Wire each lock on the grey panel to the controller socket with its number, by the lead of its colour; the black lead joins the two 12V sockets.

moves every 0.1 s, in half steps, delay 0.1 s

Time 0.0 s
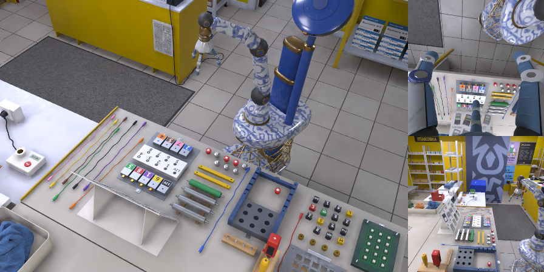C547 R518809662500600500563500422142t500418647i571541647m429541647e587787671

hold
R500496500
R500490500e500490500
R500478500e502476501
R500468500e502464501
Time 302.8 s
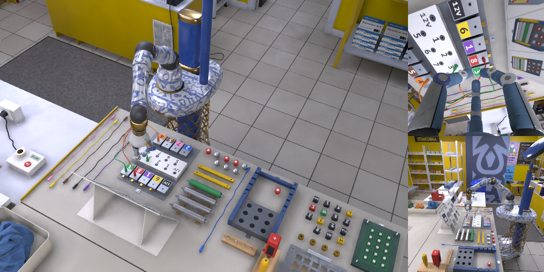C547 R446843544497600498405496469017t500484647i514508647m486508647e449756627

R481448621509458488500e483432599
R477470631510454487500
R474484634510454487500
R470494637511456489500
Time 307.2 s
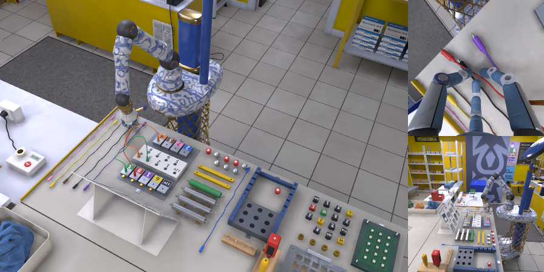C547 R425884624508594533489534407017t500483647i514508647m486508646e426756644

R500504496538500502500
R500506494532500500500t500501500
R500506496520500499500
R500504500
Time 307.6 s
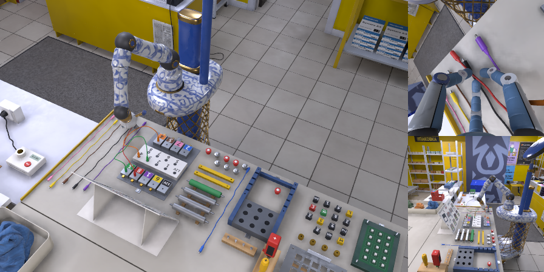C547 R425884624508583555489556418017t500484647i514508647m486508646e425765634

hold
hold
hold
Rm499500500
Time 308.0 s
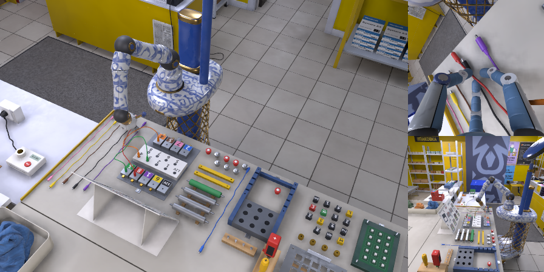C547 R425885624508582556489557418016t500484647i514508647m486508646e425765634

R500500500
Rt500501500i499499500
Rt500505500i495497500m504498501
Rt500505500
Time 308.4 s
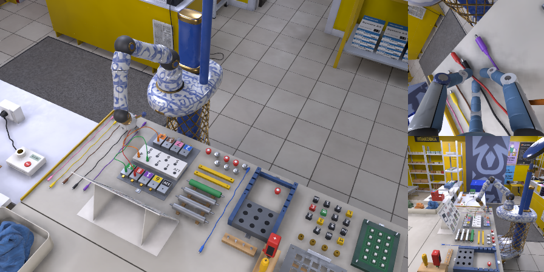C547 R425885624508582556489557418016t500484647i514508647m486508646e425765634

Rt500505500i495497500m504498500
Rt500506499i495497499m506497499
Rt500506499i495497499m506496499
Rt500506499i495497499
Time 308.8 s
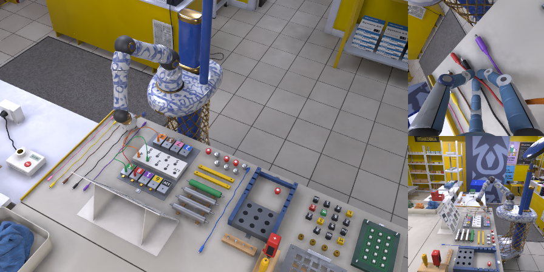C547 R425885624508582556489557418004t500490647i508505647m491506647e425765634

Rt500506499m506496499
Rt500502499i494497499m502498499
Ri493496499m502498498
Rt500504498i496498498m505497497
